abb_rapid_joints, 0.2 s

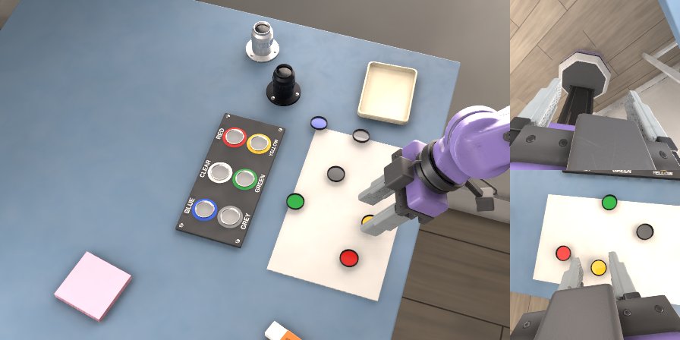R joints 166 -18 -16 126 52 -18 -23, 507 -339 41, 52 -21 -83, -37 -93 0, 40. L joints 132 11 82 87 93 114 -144, 405 -41 172, 0 0 -100, 0 -100 0, 94. Torso joints 598. Camera 874 168 1077, -19 -51 -84, -93 37 -1
T_ROB_R: MoveAbsJ [166.0,-17.5,-16.0,126.0,52.0,-17.9,-22.5], vmax, fine, tool0;
T_ROB_R: g_MoveTo 39.8;
T_ROB_L: MoveAbsJ [131.7,10.9,81.5,86.7,93.2,113.8,-143.7], vmax, fine, tool0;
T_ROB_L: g_MoveTo 94.0;
Set_torso [598.3];

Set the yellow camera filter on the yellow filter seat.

T_ROB_R: MoveAbsJ [165.2,-16.3,-15.5,126.2,51.9,-15.9,-23.8], vmax, fine, tool0;
T_ROB_L: MoveAbsJ [131.7,10.9,81.5,86.6,93.2,113.8,-143.8], vmax, fine, tool0;
